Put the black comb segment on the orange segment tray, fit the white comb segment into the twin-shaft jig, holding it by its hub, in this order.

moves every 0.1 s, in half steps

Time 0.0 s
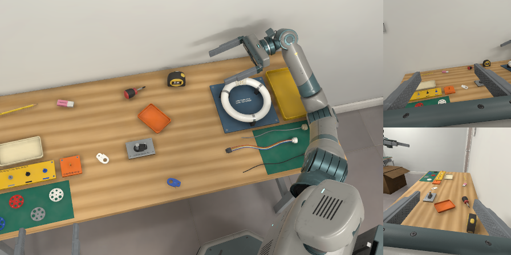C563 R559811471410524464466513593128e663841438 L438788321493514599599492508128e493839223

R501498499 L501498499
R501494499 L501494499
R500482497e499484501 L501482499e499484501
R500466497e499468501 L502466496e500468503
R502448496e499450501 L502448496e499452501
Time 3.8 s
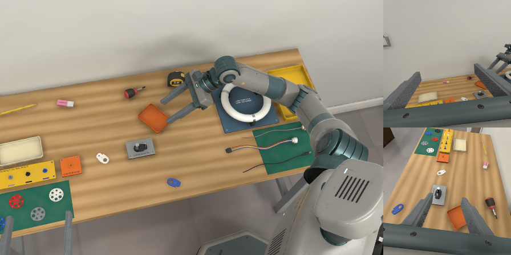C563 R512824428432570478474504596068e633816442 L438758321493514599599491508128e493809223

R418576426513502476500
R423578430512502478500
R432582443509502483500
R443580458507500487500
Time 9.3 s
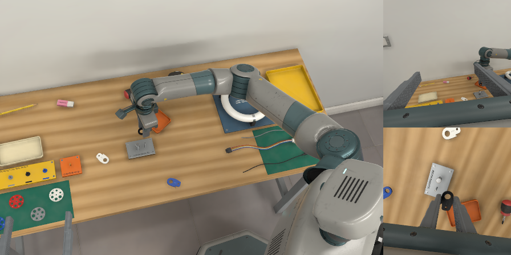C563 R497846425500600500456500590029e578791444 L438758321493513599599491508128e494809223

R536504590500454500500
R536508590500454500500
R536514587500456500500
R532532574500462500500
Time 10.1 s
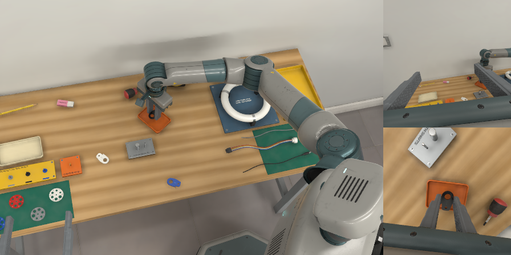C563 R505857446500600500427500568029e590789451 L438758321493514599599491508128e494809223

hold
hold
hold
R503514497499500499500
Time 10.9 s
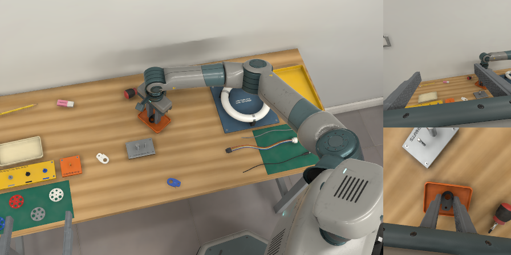C563 R505864445500600499427501568029e590792450 L438758321493514599599491508128e494809223

hold
R501500499
hold
hold
hold
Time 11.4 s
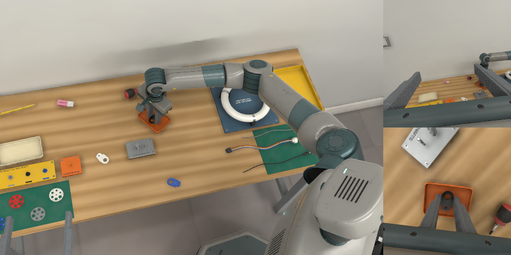C563 R505865445500600499427501568029e590792450 L438758321493514599599491508128e494809223

R501498499500500500510
R501498499500500500507
hold
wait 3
R503478500
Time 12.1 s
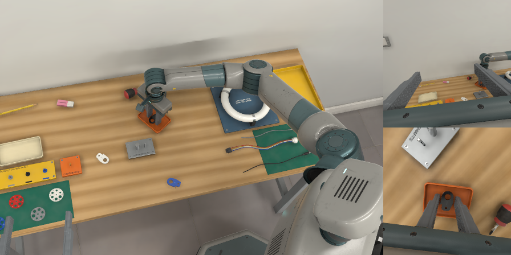C563 R505865445500600499427501568036e590792450 L438758321493514599599491508128e494809223

R501454499
R497422497500496500500
R495406491500490500516
R484416480500478500500
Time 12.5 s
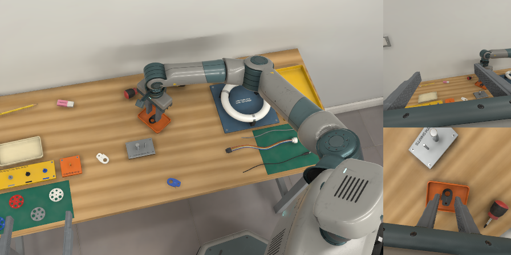C563 R504857445500600499426500567036e590788452 L438758321493514599599492508128e494809223

R473436468500468500500
R466464458499458499500
R460480455499454499500
R460490455500452500500
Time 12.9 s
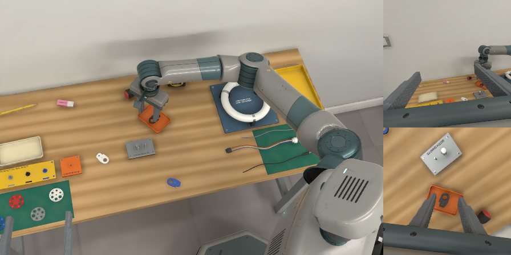C563 R499847439500600499413501550052e583784451 L438758321493514599599491508128e494809223

R460494455500454500500
R461496457501454501500e451502472
R461498457500454500500
R461500457500454500500
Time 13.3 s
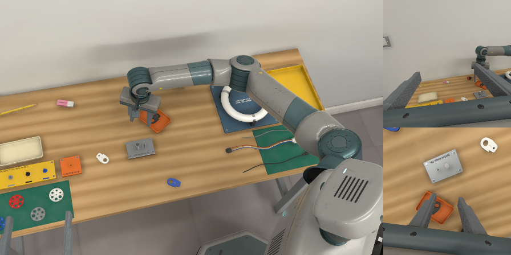C563 R492847432501600500403501525052e576784447 L438758321493514599599491508128e494809223

R461498457499454501500
R461496457500454503500
R461496459500452503500
R463498458501452501500
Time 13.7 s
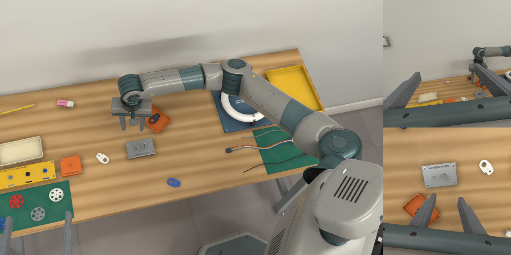C563 R485846424500600499400500498052e569783442 L438758321493514599599491508128e494809223

R461498459500452500500
R461498459500454500500
R461498459500454500500
R461498459500454500500
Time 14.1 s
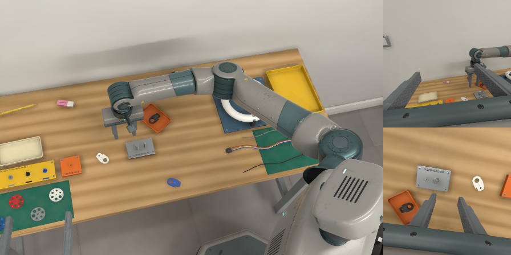C563 R479847418501600500404501471052e562781437 L438758321493514599599491508128e494809223

R461496459500454503500
R461498459500454503500
R461498459499454501500
R461500462500454500500
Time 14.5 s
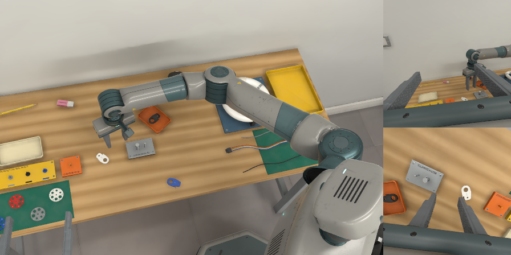C563 R473847412500600500414500449052e555779432 L438758321493514599599491508128e494809223

R461500462500454500500
R461506462501454501500
R464514465501456501500
R470534471501462501500
